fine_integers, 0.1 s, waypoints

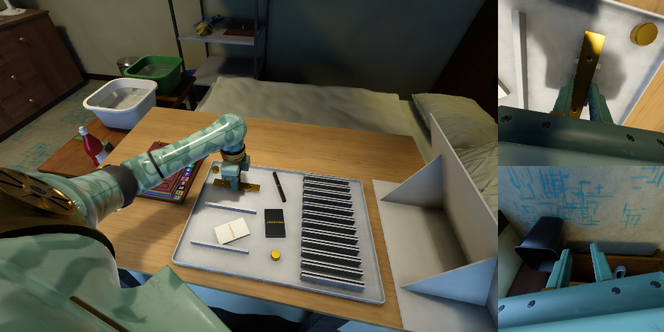R 23 -443 456, 10 -41 -91, 79 59 -18, 30. L 468 375 804, 1 -2 -100, 88 48 0, 23. Base. Head 39 46. Camera 133 51 1362, 54 44 -72, 63 -78 0
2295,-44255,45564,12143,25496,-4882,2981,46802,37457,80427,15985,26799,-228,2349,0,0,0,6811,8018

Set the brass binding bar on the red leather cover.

2329,-44241,45587,12190,25404,-4861,2981,46704,37619,82086,16008,26839,-181,45,-2,-1,-1,6645,8049
